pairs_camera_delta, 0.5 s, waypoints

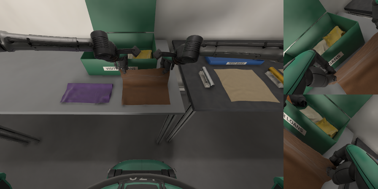R 113 -115 551, -7 56 83, -15 -82 55, 0, tips 16 46 121, 21 59 124, 4 57 124, -13 55 121, -28 57 109. L -84 -122 541, 4 56 83, -15 82 -55, 0, tips 14 -39 126, 20 -51 126, 5 -49 126, -13 -47 122, -27 -48 109. Base. Head 0 46. Camera 474, 0 -59 -81

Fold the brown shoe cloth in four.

R: position x=+1 y=+63 z=-3 rotation rx=+9.1 ry=-0.9 rz=+0.7 thumb thumb_x=+1 thumb_y=+4 thumb_z=-2 index index_x=+0 index_y=-5 index_z=-2 middle middle_x=+0 middle_y=+1 middle_z=-1 ring ring_x=+0 ring_y=+1 ring_z=+0 little little_x=+0 little_y=+0 little_z=+0 | L: position x=+2 y=+74 z=-4 rotation rx=+7.3 ry=+1.2 rz=-0.4 thumb thumb_x=+3 thumb_y=-20 thumb_z=-7 index index_x=-1 index_y=+11 index_z=-4 middle middle_x=+0 middle_y=+5 middle_z=-2 ring ring_x=+0 ring_y=+0 ring_z=+0 little little_x=+0 little_y=+0 little_z=+0 | base forward=+0 left=-1 turn_left=+0.0 | head pan=+0.0 tilt=-0.1
